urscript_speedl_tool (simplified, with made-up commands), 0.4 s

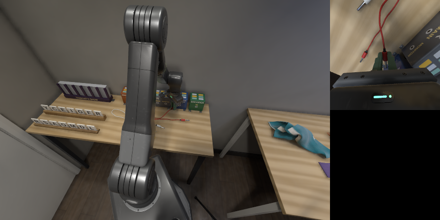R 57 645 593, 0 100 1, -57 -1 82, 12. Camera 721, 0 75 66, 100 0 0

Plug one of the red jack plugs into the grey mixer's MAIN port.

speedl(in_tool([0.116, 0.114, 0.006, 0.02, 0.02, -1.13]), a=5)
rq_move(255)
